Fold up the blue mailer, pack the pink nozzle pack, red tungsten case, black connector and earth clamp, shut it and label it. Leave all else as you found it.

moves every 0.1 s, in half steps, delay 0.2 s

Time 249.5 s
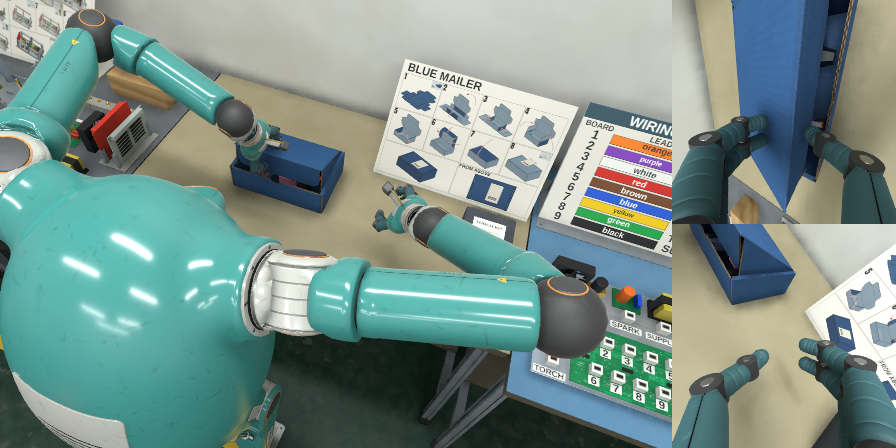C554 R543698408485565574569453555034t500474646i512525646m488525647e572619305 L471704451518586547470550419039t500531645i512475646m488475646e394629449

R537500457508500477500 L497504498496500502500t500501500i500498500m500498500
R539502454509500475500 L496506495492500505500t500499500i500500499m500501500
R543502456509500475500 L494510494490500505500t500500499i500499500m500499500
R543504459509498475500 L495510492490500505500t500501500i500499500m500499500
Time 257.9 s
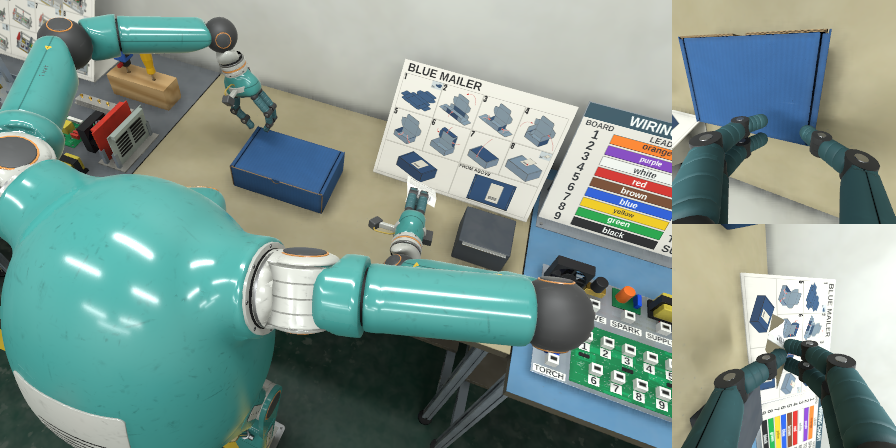C554 R548691415527521594506402520000t500495645i512508646m488505646e576633317 L463699474529595490411531533035t500526646i512474646m488474646e378633450

R418498549e497564586
R417500547e488566592
R416504541503500499500e479568596
R415506540e469568596
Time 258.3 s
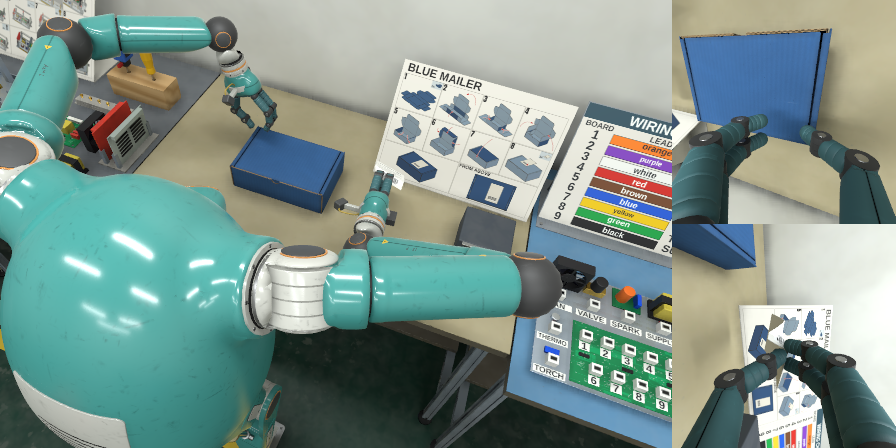C554 R530691425526521594505402520000t500495645i512508646m488505646e576647336 L463699474529595489411531533035t500526646i512474646m488474646e378633450

R415506540e458566594
R413506539e450564592
R413506539503500499500e442558589
R415506540e435552582
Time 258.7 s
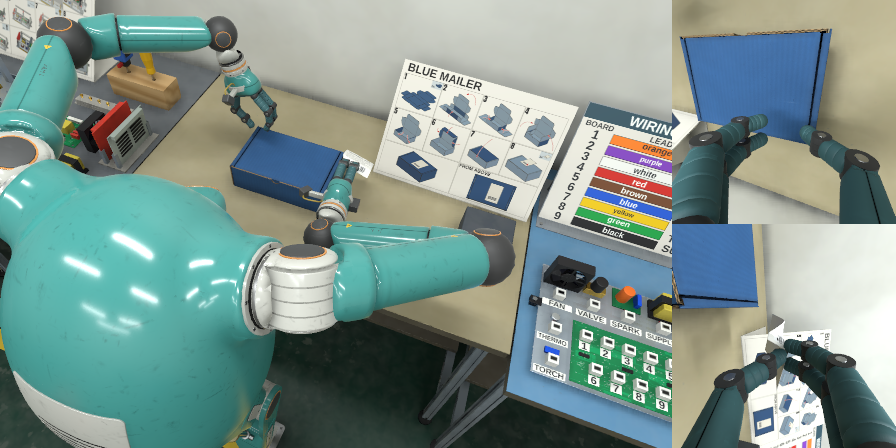C554 R514693433526520594505402519000t500495645i512508646m488505646e567662356 L463700474529595489411531533035t500526646i512474646m488474646e378634450

R415506540e429546576
R413506539e427540569
R414506537503500499500e423536564
R416506538e423530557
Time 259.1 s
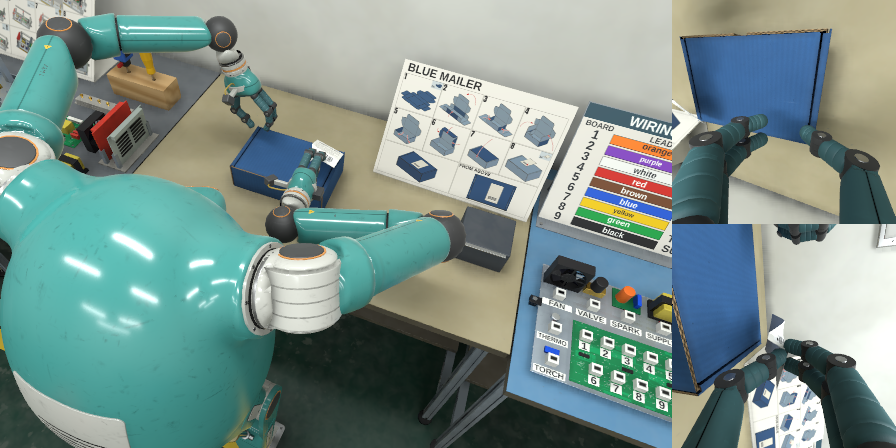C554 R495694441526519595505402518000t500495645i512508646m488505646e552672373 L463699474529595489411531533035t500526646i512474646m488474646e378633450

R440506526e444520538
R475500510
hold
hold
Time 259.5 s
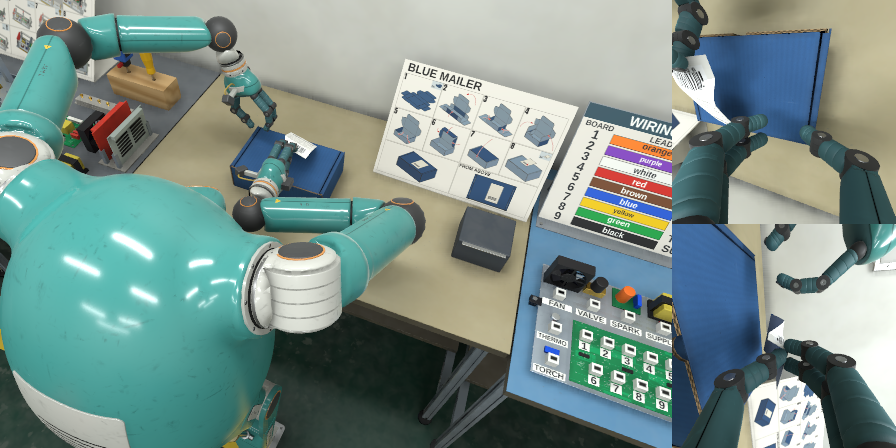C554 R482695447527517595504402517000t500495645i512508646m488505646e540676382 L463700474529595489411531533035t500526646i512474646m488474646e378634450

R500504500498498496500 L519498496505500510500
R498508499498498492500 L537498491509500523500
R501508498498500492500 L548496488510500528500
R501508498497500491500 L546498487510500528500
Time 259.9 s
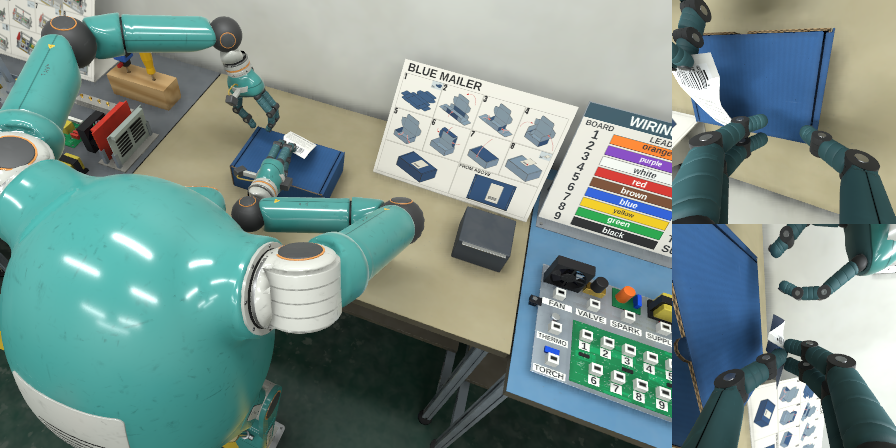C554 R482695447526517595501402518000t500495645i512508646m488505646e540676382 L467699473521597492409523534035t500526646i512474646m488474646e385632450

R498508499497500491500 L546498487510500528500
R496508500497500491500 L546500487511500526500
R497506498497500491500 L551506483510500525500
R498506499495500492500t500506497m500494497 L551512483510498525500
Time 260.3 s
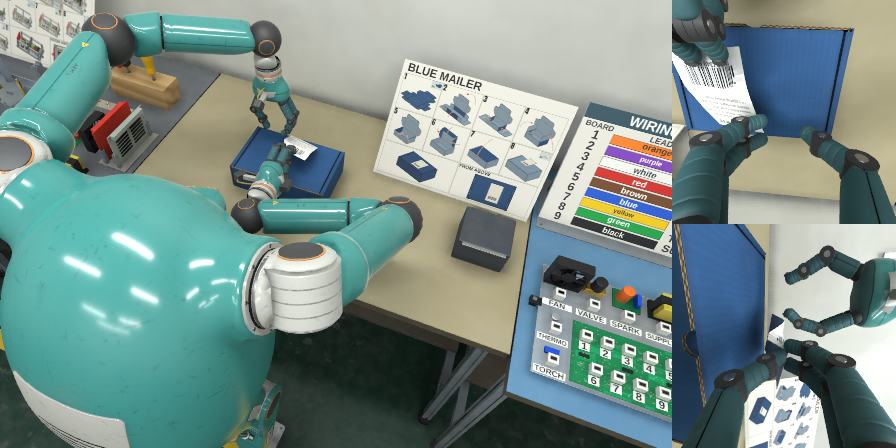C554 R482697446528518594495402520000t500495645i512508646m488505646e539676383 L476699471501600500406501535035t500526646i512474646m488474646e405629448

R498510499489500498500 L534518488506500516500
R498514499485500505500 L513520494
R498516499482500505500e503496499 L500522500
R498516499482500505500e503494502 L500522500500500500500
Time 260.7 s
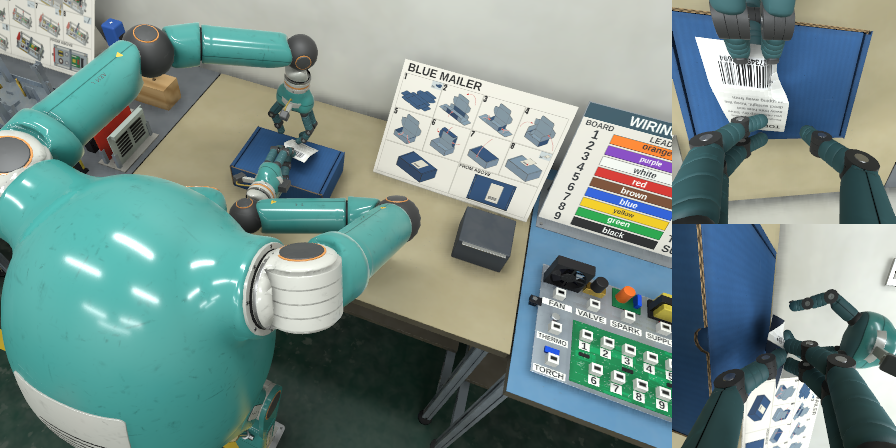C554 R482700446528526593493404528000t500495645i512508646m488505646e539677383 L483703468489599504407488535035t500526646i512474646m488474646e419631443

R501514498483500508500e503496499 L503522499e507506497
R501514498484500506500 L504524498
R500508500491500503500 L503516499
L500514500
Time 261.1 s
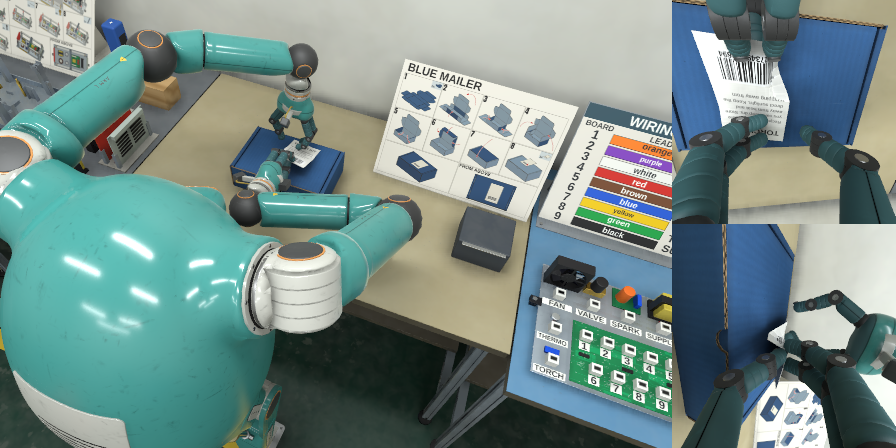C554 R481703446527537589497408539000t500495645i512508646m488505646e539676383 L484707468488599504407488535035t500526646i512474646m488474646e420633442

R500500500 L499512502
L500512500
L500512500
L500512500
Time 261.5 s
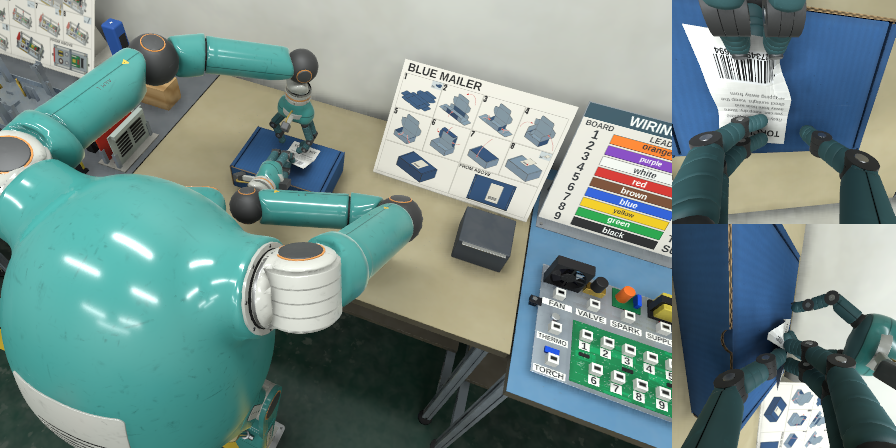C554 R481703446527538589498408540000t500495645i512507646m488505646e540676383 L484710468489599504407488535034t500526646i512475646m488475646e421635442

Lm500499501
Rt500507497i500494497m500492497 L497510501i500499501
Rt500506497i500495497m500493497 Lm500498502
Li500498502m500497502
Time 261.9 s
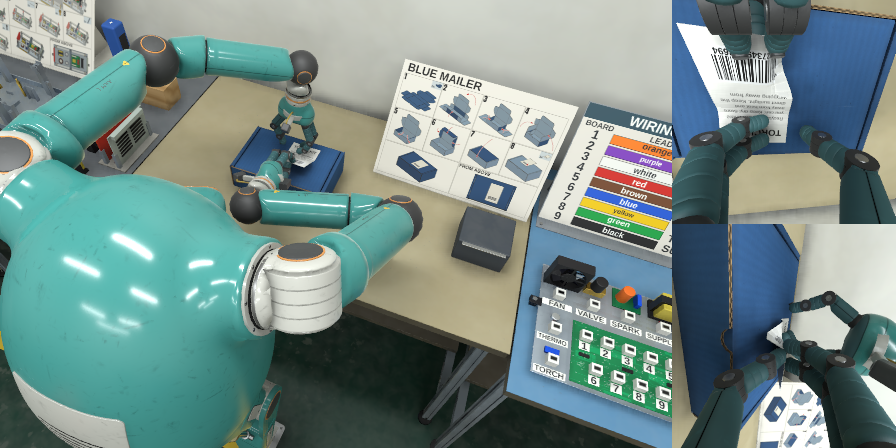C554 R481703446527538589498408540000t500494645i512507646m488506646e540676383 L484710468489599504407489535033t500526646i512476645m488476645e421635442

Rt500504498i500496498m500495498
R499496502t500502500i500499500m500498500 Li500497502m500496502
R501492503t500499500i500501500m500501500
R500490504t500498500i500503500m500503500 Lm500495502
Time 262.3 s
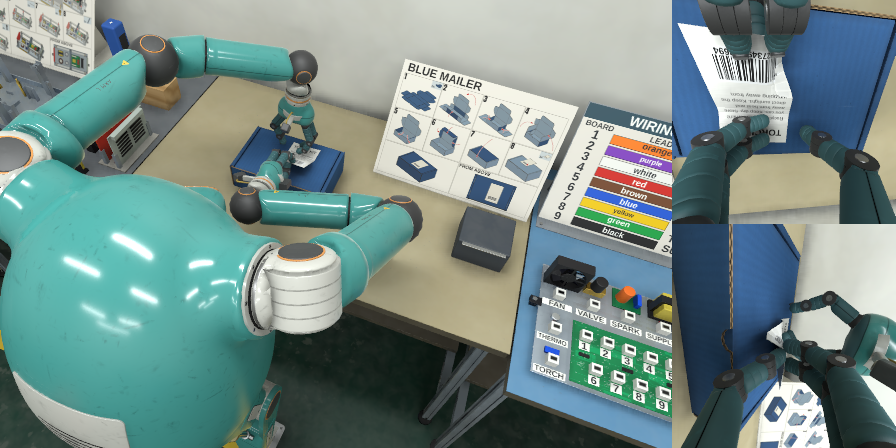C554 R481703446527538589498408540000t500494646i512507646m488506647e539676383 L484710468490599504407489535033t500526646i512476646m488476646e420635442

R500490504501502503500t500500499i500501500m500500499 Li500496502
R501492503503506514500t500500499i500501500m500501500 Lm500495502
R502494501507512526500t500494499i500506500m500506500 Lm500494502
R504496500511514531500t500488499i500510500m500511500 Li500496501
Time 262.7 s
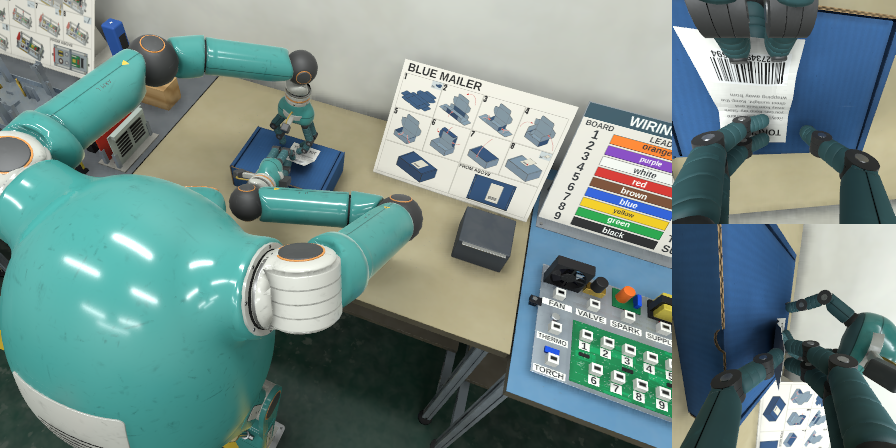C554 R482702446527539588505408539000t500491646i512509646m488507646e540676382 L484710468490599504407489535033t500526646i512476647m488476646e420635442

R503500499510514533500t500487499i500508501e502522482 Li500496501m500494502
R504502498510514533500t500490499 Li500496501
R504504498510514533500t500494499 Li500496501m500494502
R504506498510514533500i500501500
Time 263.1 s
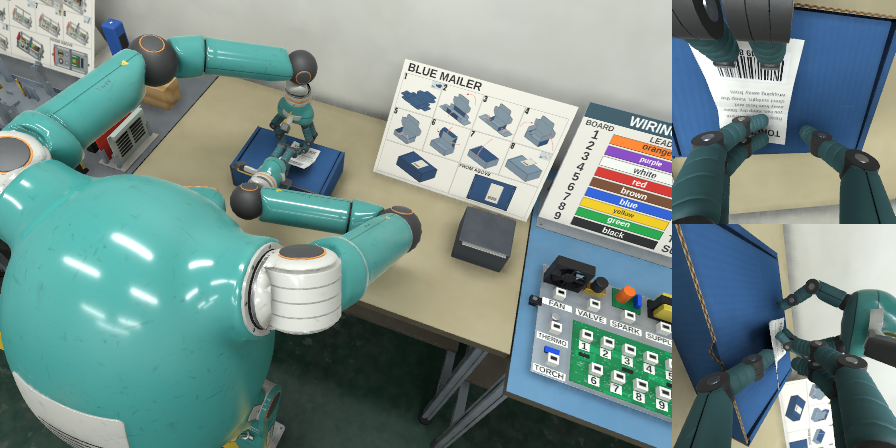C554 R482701446527539588528409531022t500478645i512517646m488517646e540681378 L484710468490599505407489535034t500526646i512475647m488475646e420635442

R502504497511514531500t500499500e496526481 Lm500493502
R500506496511514531500t500501500
R499506497512514534500t500503500 Li500495501
R500506496510514533500t500504500
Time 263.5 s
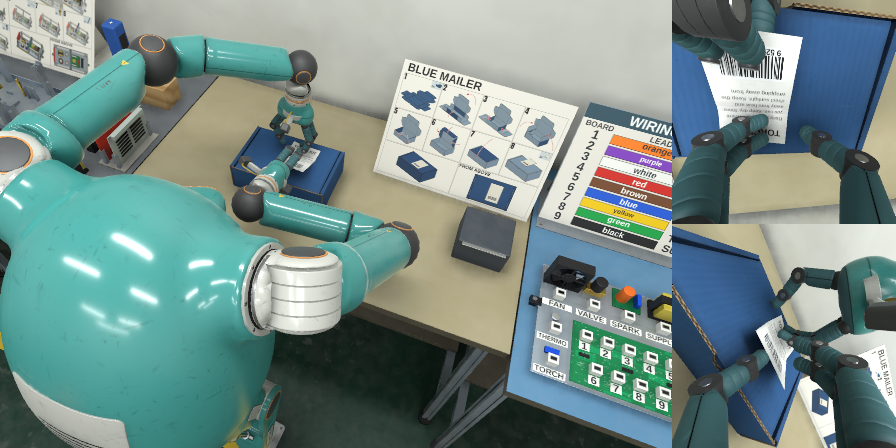C554 R483703445527538588552417520025t500475645i512518646m488518646e539688374 L484710468490599505407489535034t500526646i512475647m488475646e420635442

R502508494510514533500t500504501e494524480 Lm500493502
R500508496510514533500t500504501
R500510496510514533500t500504500
R500510496510514533500t500503500 Lm500493502
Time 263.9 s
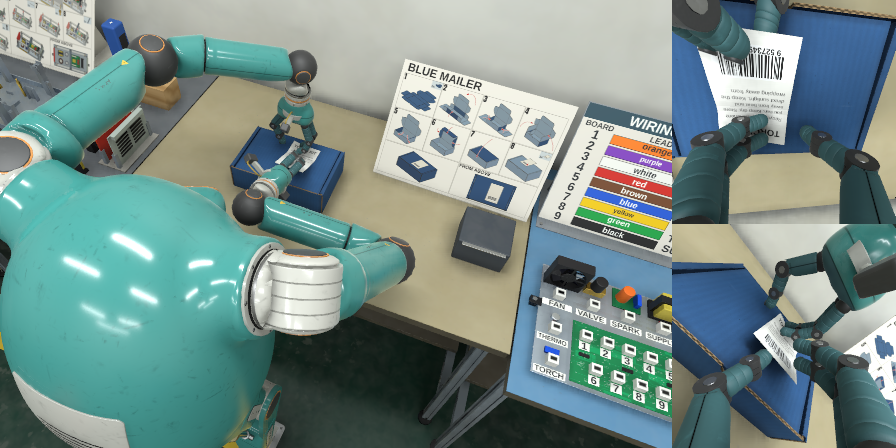C554 R483704444527538588575434506021t500480646i512518646m488518646e537694369 L484710468490599505407489535034t500526646i512474647m488475646e420635443

R502510494509514530500
R500506496505508518500
R500502496 Lm500493502
R499500497502500501500t500500499 Li500496500
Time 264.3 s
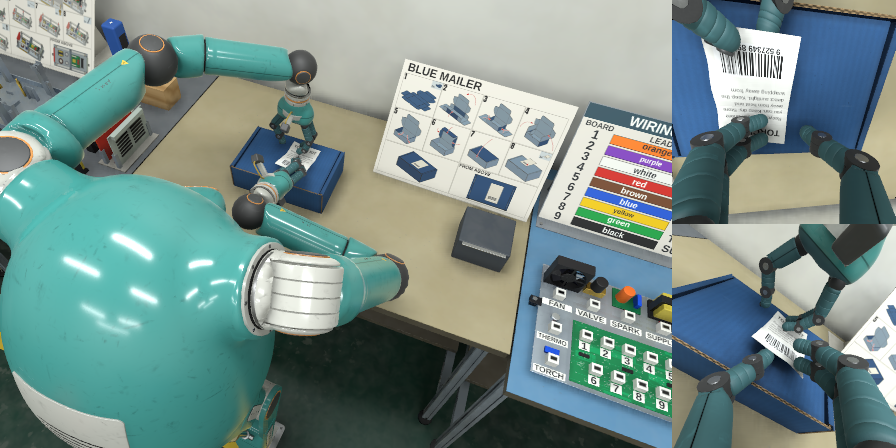C554 R483706443527539588585448497019t500481646i512518646m488518646e535699363 L484710468490599505407489535034t500526646i512474647m488475647e420635443

Rt500499500e502496504
R500502500 Lm500492502
R501500498
R499500497 Li500498501
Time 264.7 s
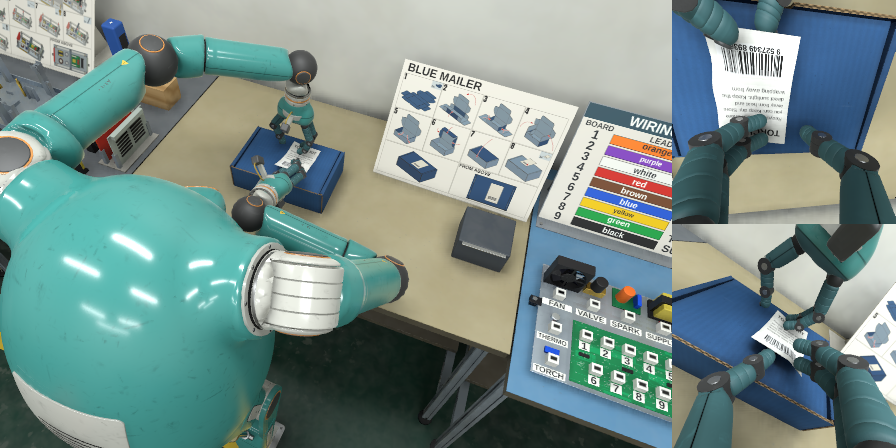C554 R483706443527538589586449496020t500481646i512518646m488518646e535699364 L484710468490599505407489535035t500526646i512473646m488475646e420635443

R499500497
Li500499501
R501500498
R499500497 Li500500501
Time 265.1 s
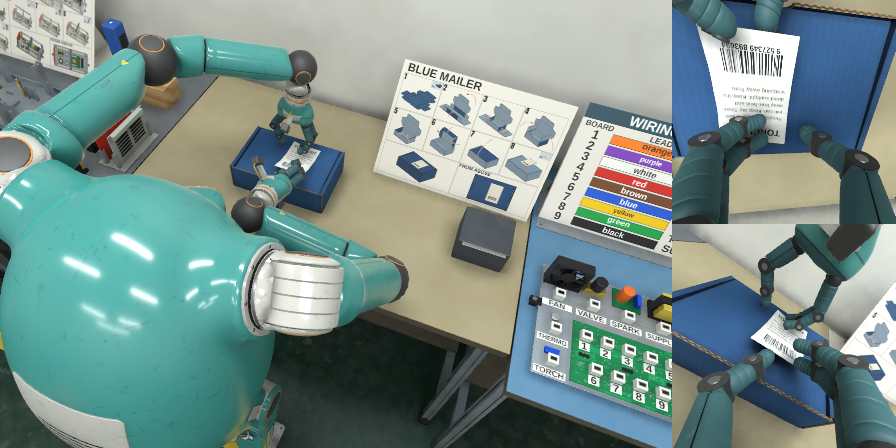C554 R482706442527538589586449496020t500481646i512518646m488518646e535699363 L484710468490599505407489535035t500526646i512473647m488475646e420635443

hold
R498502499
R499500497 Li500501500m500491502
hold
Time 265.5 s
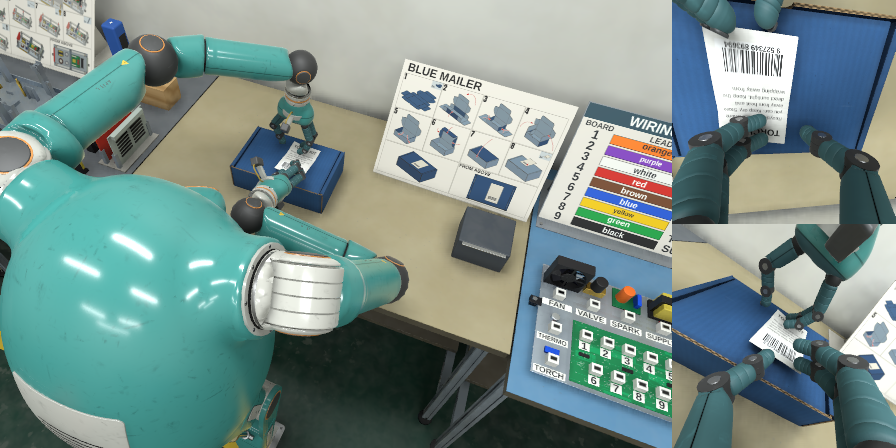C554 R482706441527538589586448496020t500481646i512518646m488518646e535699363 L484710468490599505407489535035t500526646i512473647m488475646e420635443

R501500498
R501502498
R499502497 Li500502500
hold
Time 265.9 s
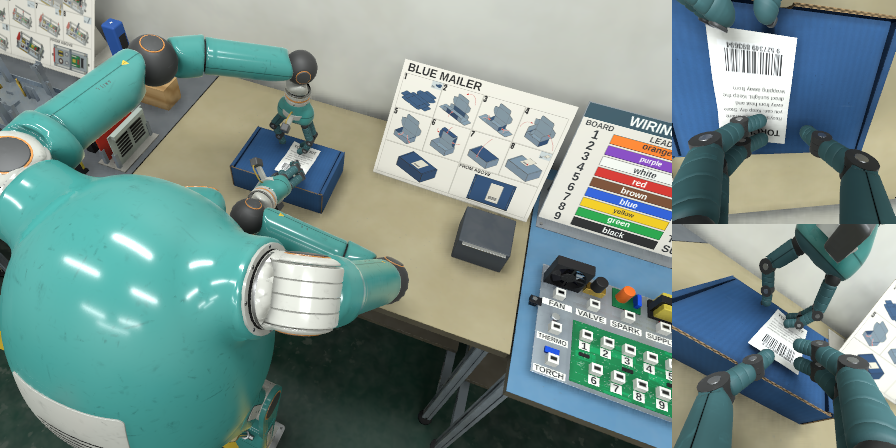C554 R482706440527538589586448496020t500481646i512518646m488518646e535700363 L484710468490599505407489535035t500526646i512473647m488475646e420635443

R498500499
R499500497
hold
R501500498
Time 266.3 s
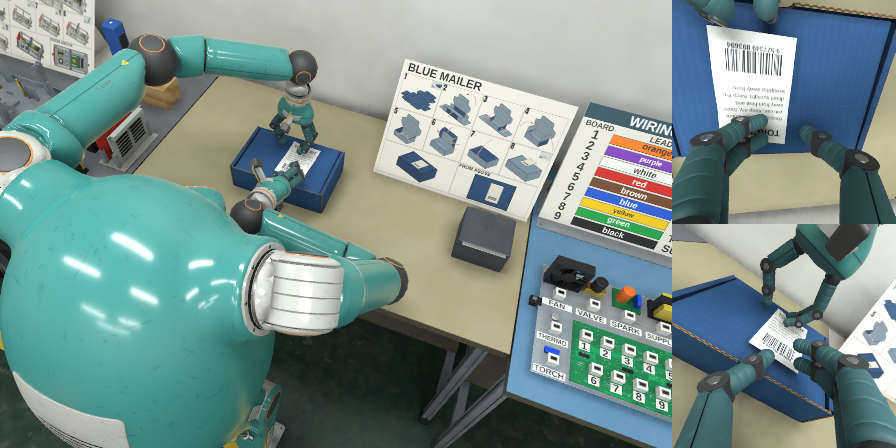C554 R482706440527538589586449496020t500481646i512518646m488518646e535700362 L484710468490599505407489535034t500526646i512474647m488475646e420635443

R501500498
R501500498
R499500497 Lm500490502
hold
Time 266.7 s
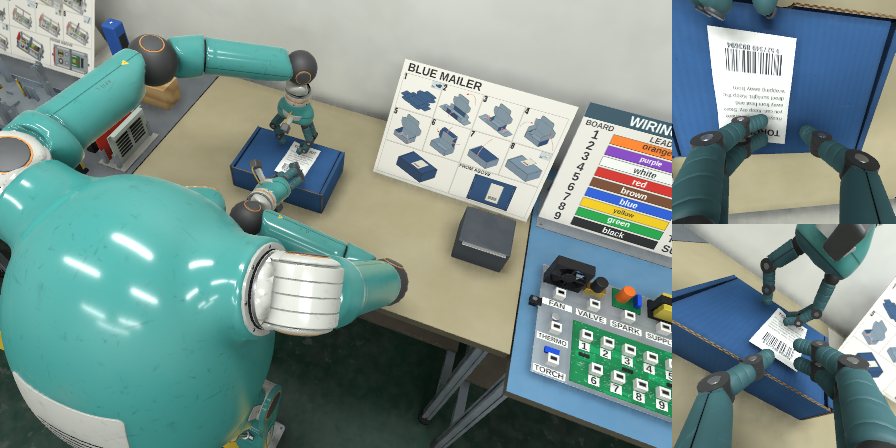C554 R482706439527538589586449496020t500481646i512518646m488518646e535700362 L484710468490599505407489535034t500526646i512475647m488475646e420635443

R498500499
Lm500490503
R499500497
hold
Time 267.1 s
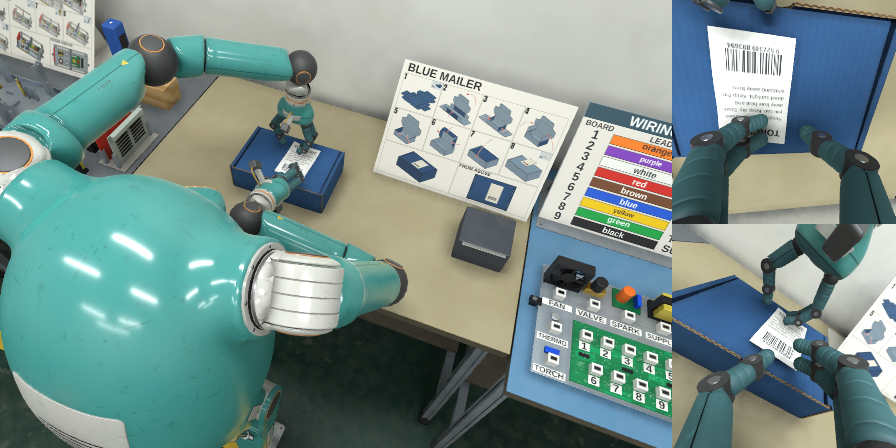C554 R482705438527538589586448496020t500481646i512518646m488518646e535700362 L484710468490599505407489535034t500526646i512475647m488475646e420635443

R501502498
R501502498
R499500497
hold
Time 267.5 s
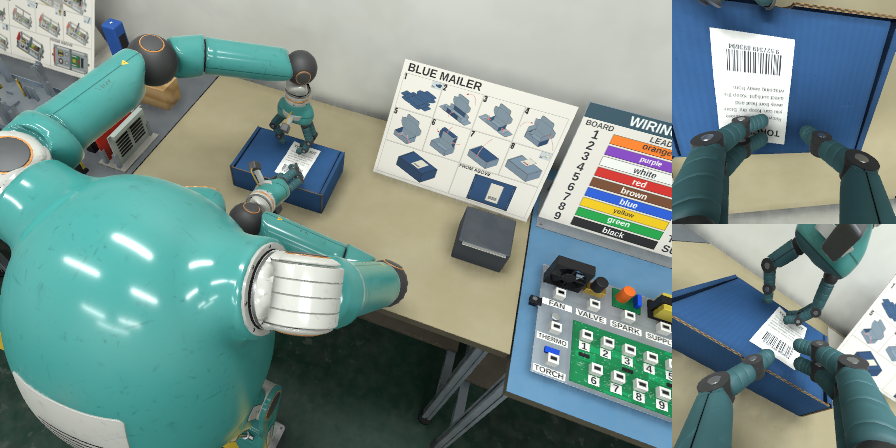C554 R482705438527538589586448496020t500481646i512518646m488518646e535700362 L484710468490599505407489535034t500526646i512475647m488475646e420635443

R498500499
hold
R501500498
hold
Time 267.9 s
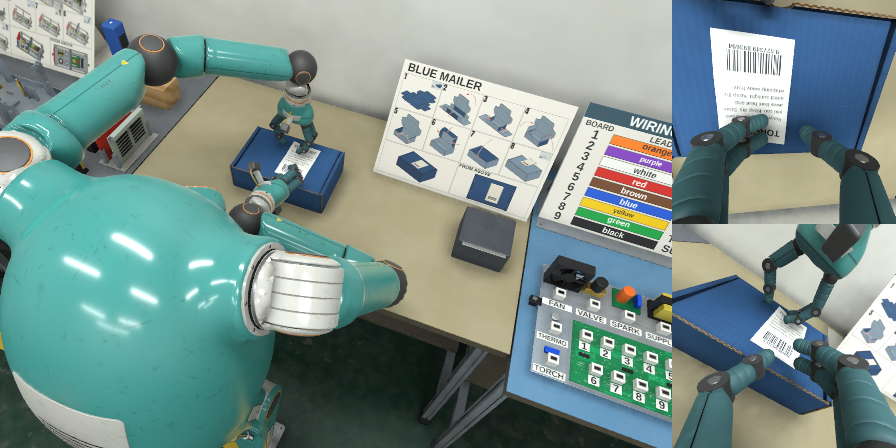C554 R481705437527538589586449496020t500481646i512518646m488518646e534701362 L484710468490599505407489535034t500526646i512475647m488475646e420635443

hold
hold
R535478487t500496500i500504500m500504500e533484490 L512510496
R570458476e565468473 L524510492
R593462482t500493500i500507500m500507500e582458458 L532508487i500499500
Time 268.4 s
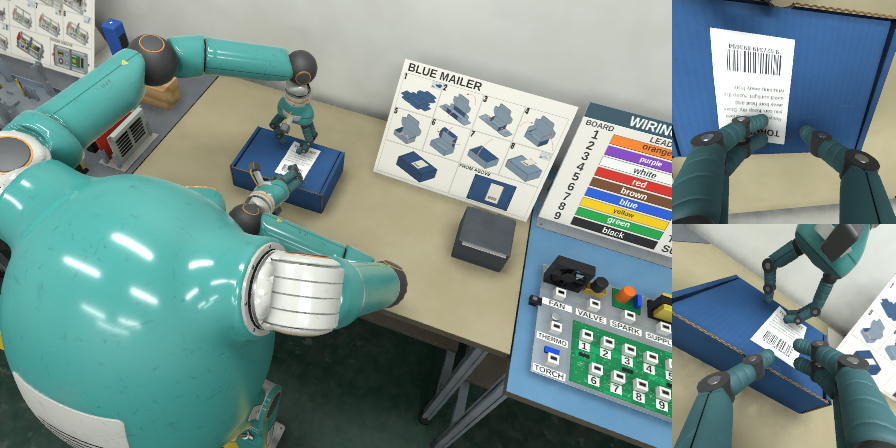C554 R484703436527538589586448496021t500480646i512518646m488518646e537700361 L484710468490599505407488535034t500526646i512475647m488476646e421635442

R600476493e582452446 L530508484m500488503
R597486501e579446441 L512508474m500488503
R595490504e571442441 L493508462m500487503
R594494506e564440439 L481510459m500488502
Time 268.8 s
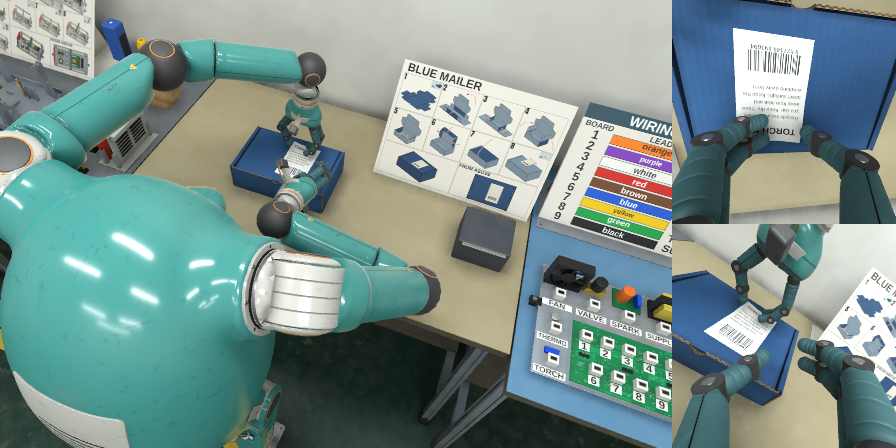C554 R502697433527538589586448497033t500474646i512524647m488524646e555689350 L490710466489599505407488534034t500526646i512475647m488476647e426636440

R595494504e557436437 L481512456
R597492505e549432439 L481512456
R588494504e539436444 L481512456m500494501
R556494503 L481512456m500496501
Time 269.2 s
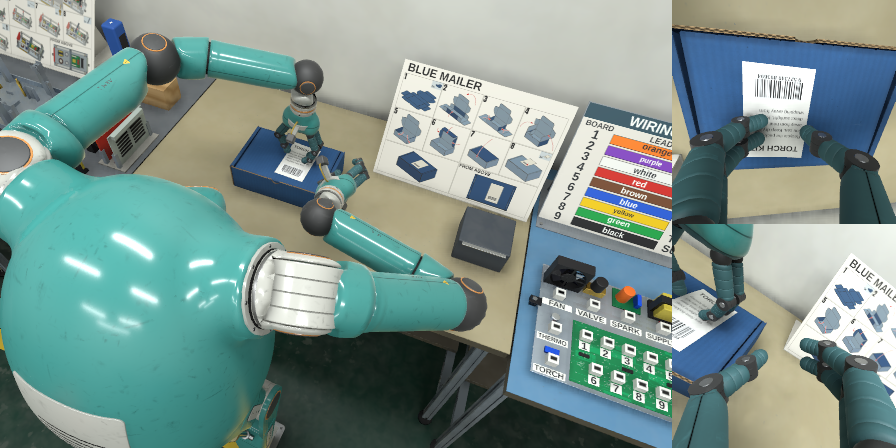C554 R525695434527538589586448496035t500473646i512525647m488525646e568675336 L486710457490599505407489534037t500526646i512475647m488470647e420633443

L478512460m500497501
L474510478498500503500m500499501
L469510497m500500501
L466510509m500502501
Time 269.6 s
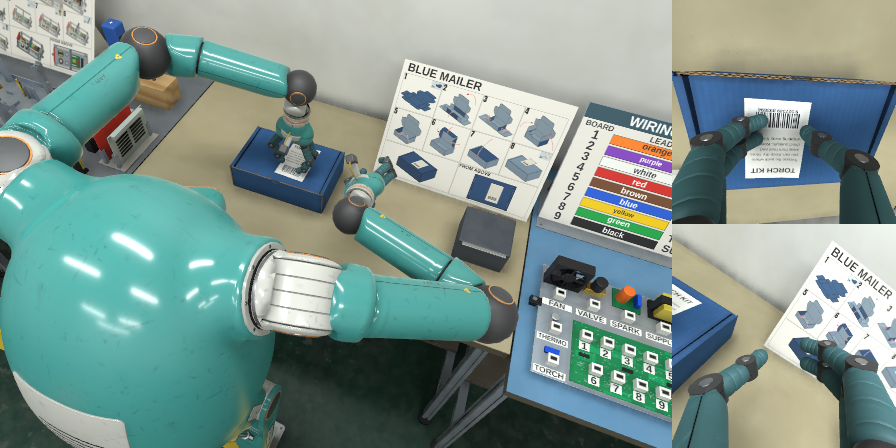C554 R532694435526538589586449497035t500473646i512525647m488525646e571670331 L483710450490599505407489534037t500526646i512475647m488469647e416632444

L465510513m500505501
L465510513m500507500e478496508
L469510515m500508500
L484510525m500509500
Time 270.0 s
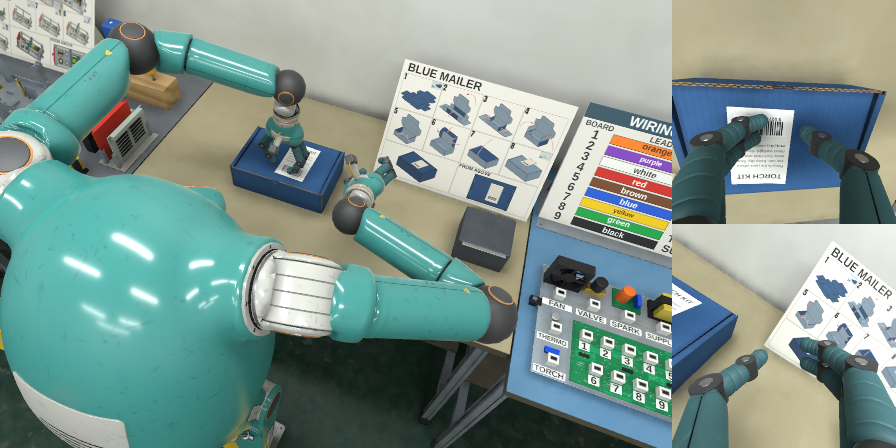C554 R532694435527538589586448496035t500473646i512525647m488525646e571670332 L477710451491599505407490535038t500526646i512475647m488467648e410631446

L500510536m500508500
L512508541m500505500
L515506543m500502500
L515506543m500499500
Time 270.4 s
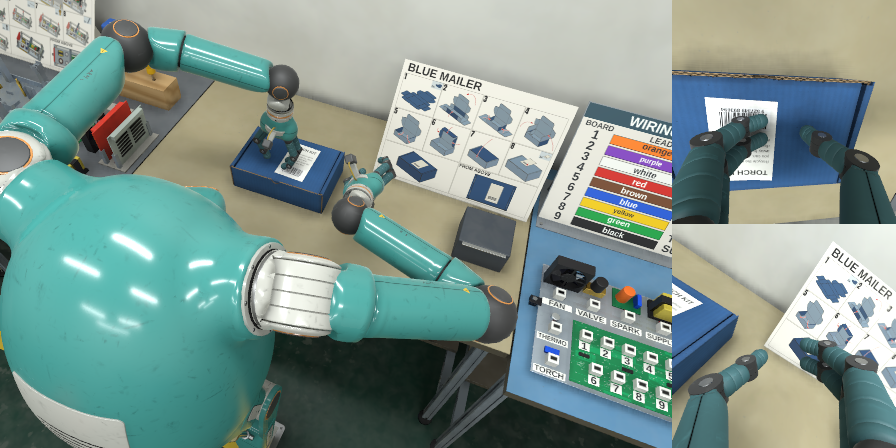C554 R532694435527538589586448496035t500473646i512525647m488525646e571670332 L476710458490599505407489535033t500526646i512475647m488479646e410632446

L516504541m500497501
L516504541m500495501
L516504539m500495501
L508506524m500494501
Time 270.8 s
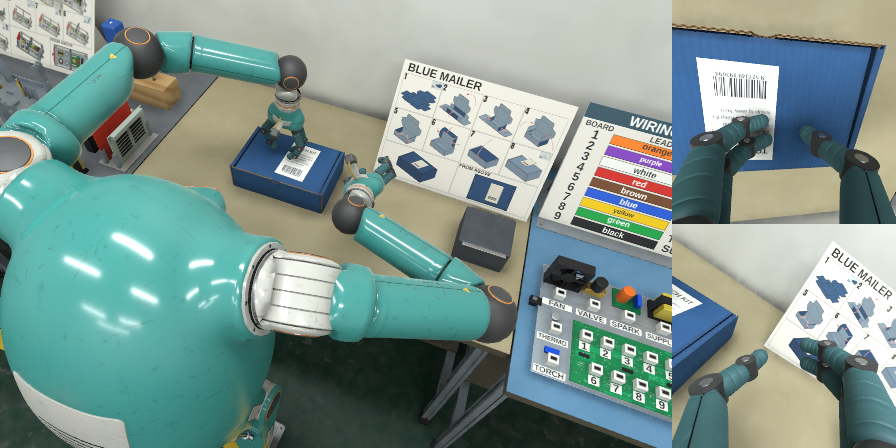C554 R532694435527538589586448496035t500473646i512525647m488525646e571670332 L480710467489599504407488535032t500526646i512475646m488480646e416635445

L503504509m500493501
L500488504i500498501
L493468503m500493502e492474502
L467450503503500492500i500499500m500498500e446454517
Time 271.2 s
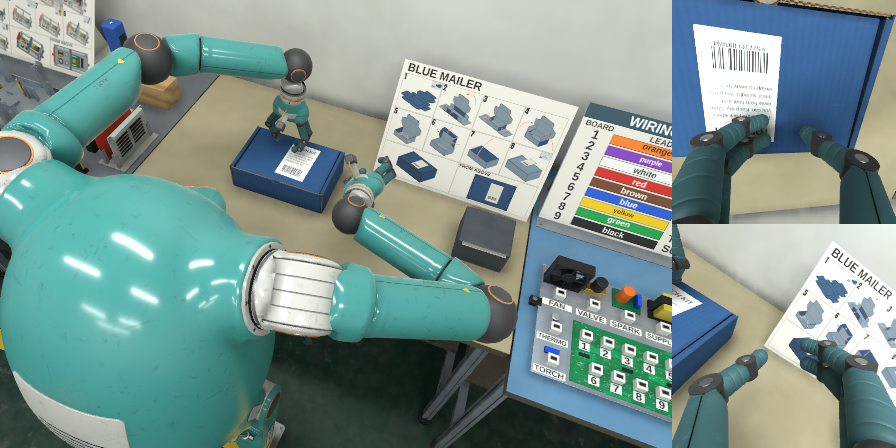C554 R532694435527538589586448496035t500473646i512525647m488525646e571670332 L481710470489599504407488535033t500526646i512475646m488476646e418635444

L437446502504502486500m500501500
L417454503506502483500i500501500m500503499
L411464505505502482500
L409474508504502483500
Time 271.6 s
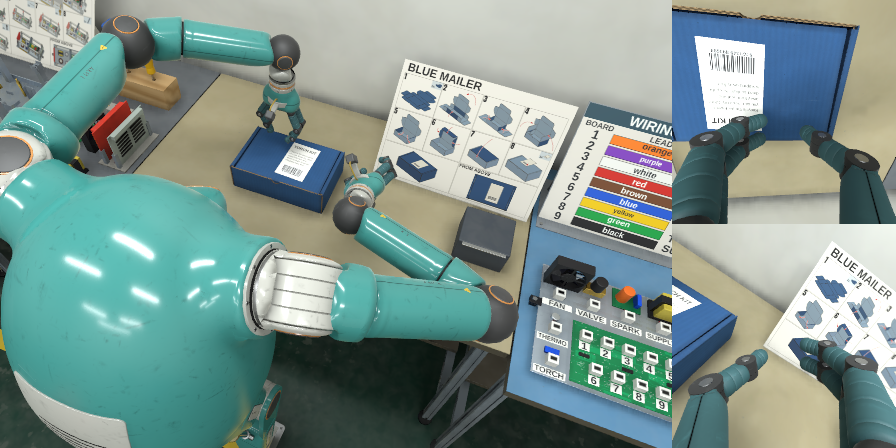C554 R532694435526538589586448496035t500473646i512525647m488525646e571670331 L470699471498600508407495535036t500526646i512474647m488473647e399625448

L406482508504502483500
L404488509504502483500e377486484
L404490509504502483500e380486475
L406490508504502483500
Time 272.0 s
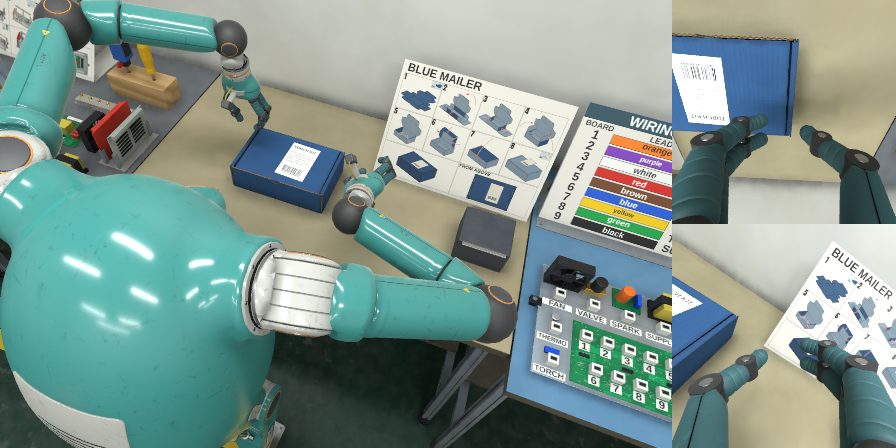C554 R532694435526538589586448497035t500473646i512525647m488525646e571670331 L452694472509599511407505537034t500526646i512475647m488474646e371622448

L406490508505502482500
L407486511506502483500
L411490509505502484500
L446494506
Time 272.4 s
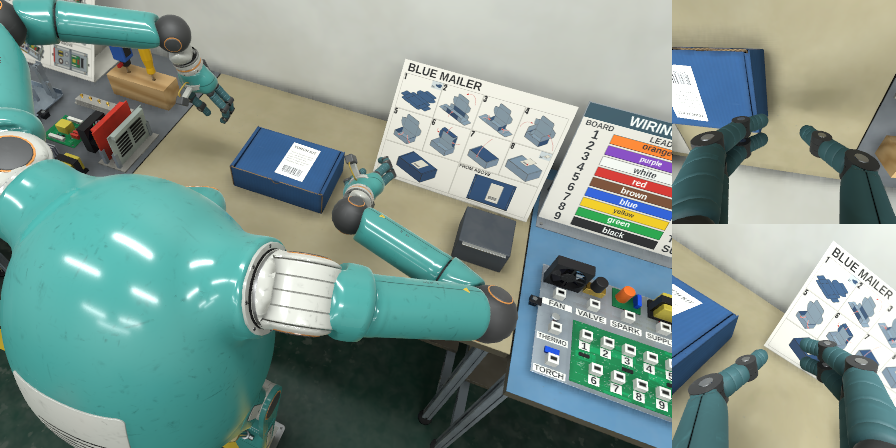C554 R532694435526538589586448496035t500473646i512525647m488525646e571670332 L432691475523596515409516538034t500526646i512475647m488474646e346621438

L482500502
hold
hold
hold
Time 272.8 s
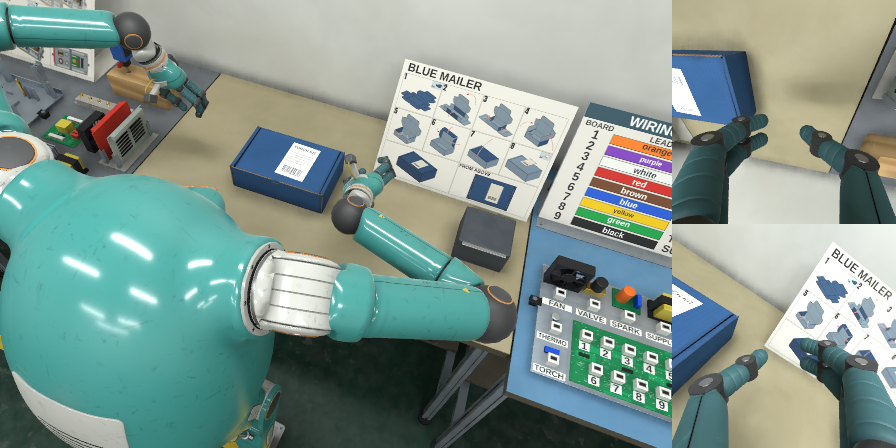C554 R532694435527538589586448496035t500473646i512525647m488525646e571670332 L422690476528594517410520539034t500526646i512475647m488475646e339620434

hold
hold
hold
hold
